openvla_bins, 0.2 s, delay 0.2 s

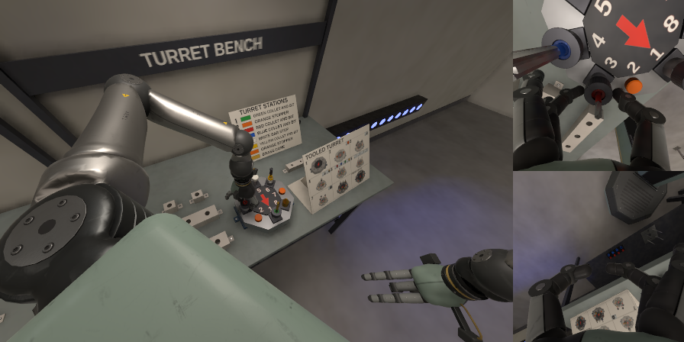R 393 316 455, -6 64 77, -100 -6 -3, 18, tips 0 -19 129, 23 102 129, 0 17 131, -23 102 129. L -48 132 716, 0 64 76, 83 42 -35, 42, tips 0 31 144, 23 -84 143, 0 -29 147, -23 -79 145. Base. Head 32 50. Camera 755, 0 -64 -77

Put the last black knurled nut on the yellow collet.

128 128 128 128 128 128 37 128 128 128 128 128 128 128 128 128 128 128 128 128 127 127 128 128 128 97 128 128 128 128 124 125 128 128 128 128 123 124 128 128 128 128 128
